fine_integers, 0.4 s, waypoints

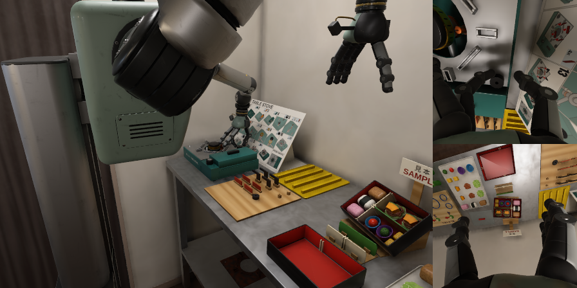R 549 -101 1334, 0 0 -100, 0 100 0, 126, tips 0 -75 145, 23 74 147, 0 74 147, -23 74 147. L 558 601 941, -7 -2 -100, 99 14 -8, 32, tips 0 25 145, 23 -102 129, 0 -25 147, -23 -102 130. Base. Camera 8 -621 1432, 31 89 -34, 94 -34 -3
54865,-10079,133448,17,-31410,58,12610,0,-7532,14508,2303,7367,14672,0,7367,14672,-2303,7367,14672,55814,60088,94052,-20319,-23351,954,3229,0,2528,14493,2303,-10211,12911,0,-2471,14655,-2303,-10230,12952,0,0,0

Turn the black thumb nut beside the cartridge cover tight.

54866,-10132,133429,6,-31394,52,12610,0,-7528,14510,2303,7360,14675,0,7360,14675,-2303,7360,14675,53633,58596,94130,-20300,-23347,921,3129,0,2584,14489,2303,-10167,12934,0,-2416,14670,-2303,-10262,12934,36,3,1
